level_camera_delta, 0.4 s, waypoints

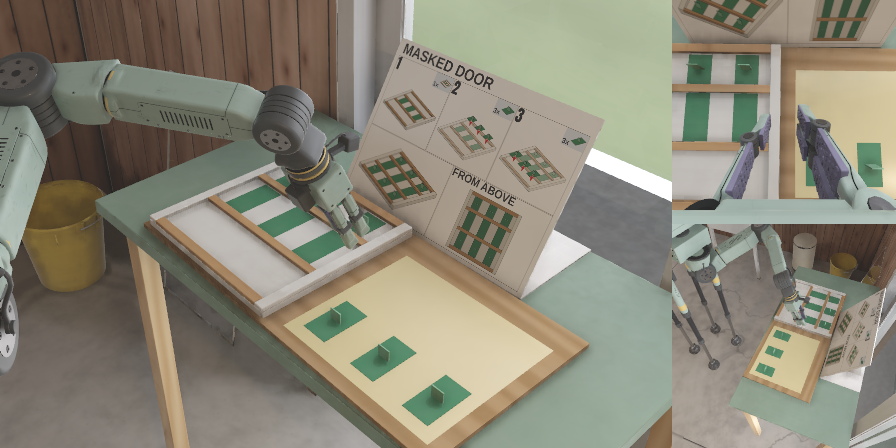R 7 741 1043, 33 90 29, 66 0 -75, 33. Camera 854, 0 58 82, 100 1 0

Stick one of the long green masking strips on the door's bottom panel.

R476531397495500505500
